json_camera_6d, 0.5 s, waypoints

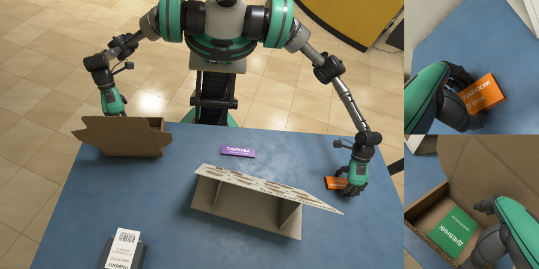R -300 -74 856, 7 40 91, 24 88 -41, 96, tips 15 -19 119, 20 109 123, 4 113 121, -12 114 118, -28 111 98. L 566 202 883, -5 52 85, 8 -85 52, 56, tips 15 -11 124, 21 -82 125, 4 -84 125, -13 -84 122, -27 -81 109. Base. Camera 1631, 4 -52 -85
{"right": {"position": [-0.300, -0.074, 0.856], "rotation": [0.967, -0.252, 0.036, 0.245, 0.879, -0.408], "gripper": 0.096, "thumb": [0.015, -0.019, 0.119], "index": [0.020, 0.109, 0.123], "middle": [0.004, 0.113, 0.121], "ring": [-0.012, 0.114, 0.118], "little": [-0.028, 0.111, 0.098]}, "left": {"position": [0.566, 0.202, 0.883], "rotation": [-0.996, -0.091, -0.001, 0.078, -0.851, 0.519], "gripper": 0.056, "thumb": [0.015, -0.011, 0.124], "index": [0.021, -0.082, 0.125], "middle": [0.004, -0.084, 0.125], "ring": [-0.013, -0.084, 0.122], "little": [-0.027, -0.081, 0.109]}, "base": [0.000, 0.000, 0.000]}

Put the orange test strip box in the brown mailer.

{"right": {"position": [-0.300, -0.075, 0.856], "rotation": [0.967, -0.252, 0.036, 0.245, 0.879, -0.408], "gripper": 0.096, "thumb": [0.016, -0.020, 0.119], "index": [0.021, 0.113, 0.121], "middle": [0.004, 0.113, 0.121], "ring": [-0.012, 0.114, 0.118], "little": [-0.028, 0.111, 0.097]}, "left": {"position": [0.566, 0.202, 0.883], "rotation": [-0.996, -0.091, 0.000, 0.078, -0.851, 0.520], "gripper": 0.033, "thumb": [0.016, -0.029, 0.123], "index": [0.021, -0.073, 0.124], "middle": [0.004, -0.078, 0.124], "ring": [-0.013, -0.075, 0.122], "little": [-0.027, -0.078, 0.109]}, "base": [0.000, 0.000, 0.000]}
